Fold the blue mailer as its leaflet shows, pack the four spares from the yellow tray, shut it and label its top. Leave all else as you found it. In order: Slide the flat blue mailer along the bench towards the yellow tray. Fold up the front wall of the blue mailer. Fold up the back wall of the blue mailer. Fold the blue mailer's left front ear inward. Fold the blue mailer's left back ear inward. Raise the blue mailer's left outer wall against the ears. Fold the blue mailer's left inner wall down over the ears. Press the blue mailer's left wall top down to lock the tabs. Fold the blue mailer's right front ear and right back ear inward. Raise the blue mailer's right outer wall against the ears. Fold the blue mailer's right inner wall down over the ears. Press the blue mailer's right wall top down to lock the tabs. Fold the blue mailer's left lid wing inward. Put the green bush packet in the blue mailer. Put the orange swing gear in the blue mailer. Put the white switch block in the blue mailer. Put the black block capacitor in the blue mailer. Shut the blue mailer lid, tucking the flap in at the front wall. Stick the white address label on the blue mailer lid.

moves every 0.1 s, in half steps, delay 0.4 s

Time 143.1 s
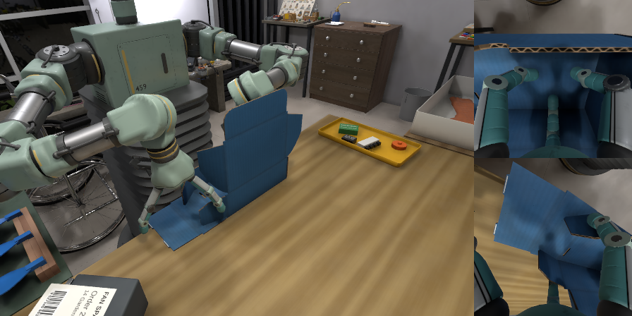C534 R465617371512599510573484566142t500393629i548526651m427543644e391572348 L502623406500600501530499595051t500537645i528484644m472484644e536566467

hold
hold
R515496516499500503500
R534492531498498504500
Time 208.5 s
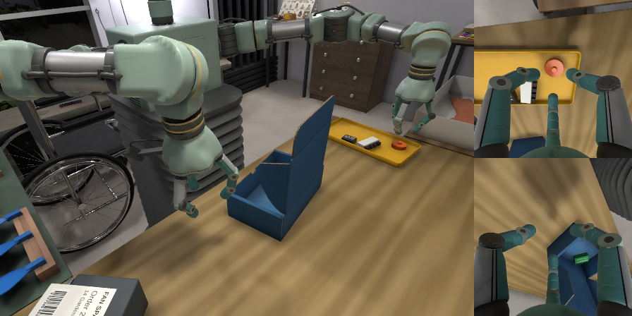C534 R480590348505599513541486590058t500463646i532518647m468519646e406528343 L618608438500600500594500466045t500531647i526485647m473485646e575545495

L501558497
L501580497
L501576497
L498552501
hold
L497506502
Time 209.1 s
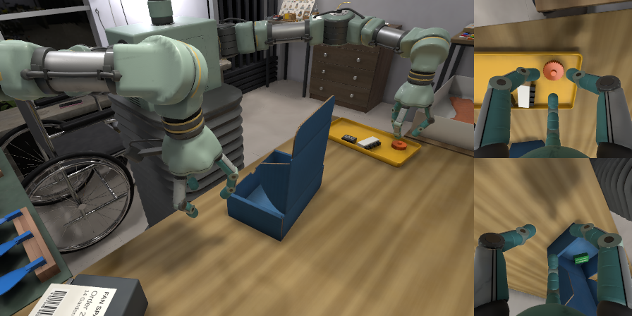C534 R480590348505599513541486590058t500463646i532518647m468519646e406528343 L619615438500600500594500466045t500531647i526485647m473485646e575549494

hold
hold
hold
Lt500494500i496503500m504502500
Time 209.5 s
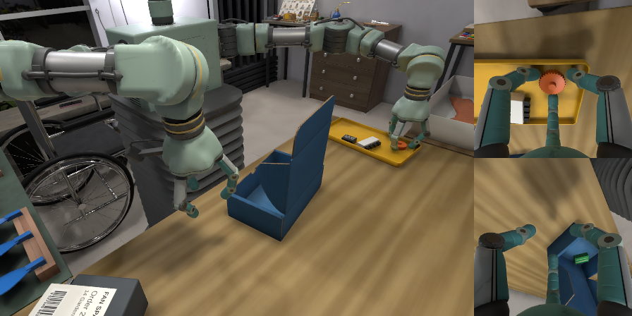C534 R480590348505599513541486590058t500463646i532518647m468519646e406528343 L619622438500600500594500466045t500531647i526485647m473485646e576553493

hold
Lt500494500i496503500
Lt500494500i496502500m504502500
Lt500494500i499500500m500500501
Lt500496498i495503498m505503498
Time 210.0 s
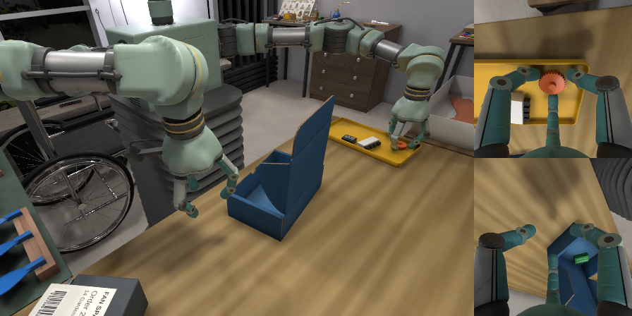C534 R480590348505599513541486590058t500463646i532518647m468519646e406528343 L619622438500600500594500466038t500526647i524487647m476486646e576553493

Lt500493496i489506495m510506495
Lt500490495i485510493m515509493
Li486508494
Li486508494
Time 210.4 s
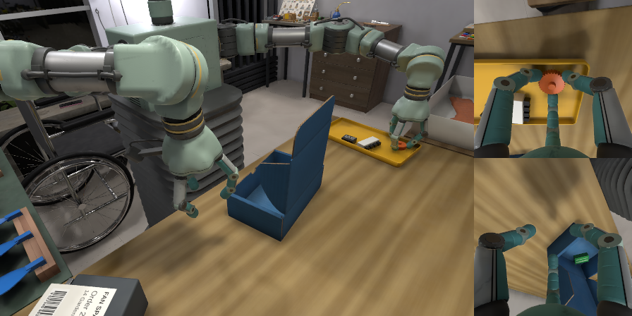C534 R480590348505599513541486590058t500463646i532518647m468519646e406528343 L619622438500600500594500466035t500523647i523486647m476486647e576553493

Li486507494
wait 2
L494464502
L484436501500498500500
L444426498500494500500
L399440493500488500500
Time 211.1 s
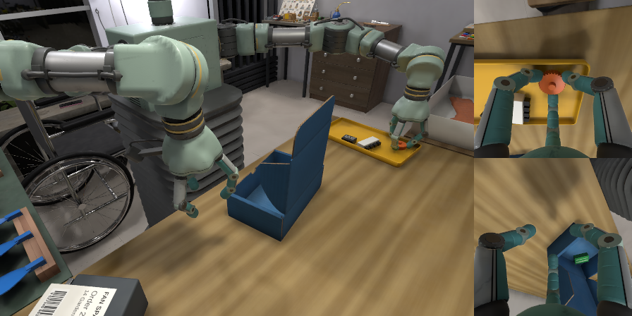C534 R480590348505599513541486590058t500463646i532518647m468519646e406528343 L619622438500600500594500466033t500523646i522488646m478487646e576553493

L359458490500484500500
L333466487500482500500
L321468486500480500500
L313470486499478503500
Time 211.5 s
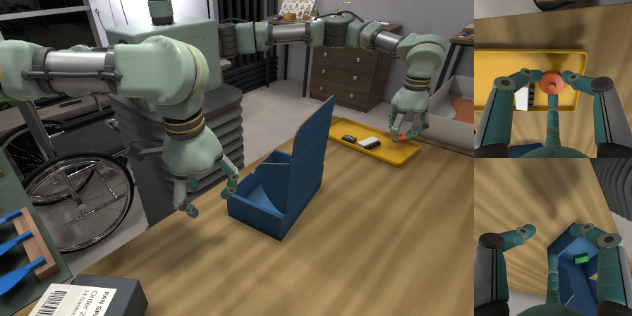C534 R480590348505599513541486590058t500463646i532518647m468519646e406528343 L613613437500600500595500468033t500523646i522488646m478487646e576547498

L312470487499478503500
L311470485499478503500
L311470485501478502500
L311470485501478502500
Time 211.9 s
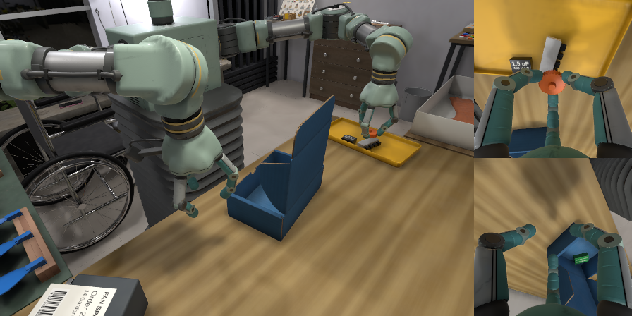C534 R480590348505599513541486590058t500463646i532518647m468519646e406528343 L586608435501600500598499479033t500523646i522488646m478487646e576544505

L313472481501478502500e491492411
L314472476499478503500e483490390
L326476449499478503500m513506494e471492360
L345482416499478503500e456500336
